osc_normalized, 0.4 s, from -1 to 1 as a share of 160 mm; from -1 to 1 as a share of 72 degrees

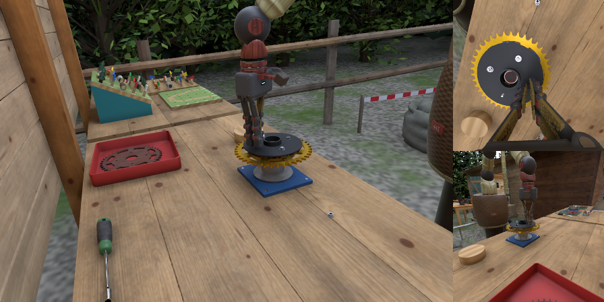R 731 143 130, 1 -1 -100, 58 82 0, 7. Base. Camera 715 882 435, 12 -90 -41, -99 -10 -8

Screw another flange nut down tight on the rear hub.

[-0.002, 0.006, -0.001, 0.004, -0.005, -0.708, 1.00, 0.000, 0.000, 0.000]
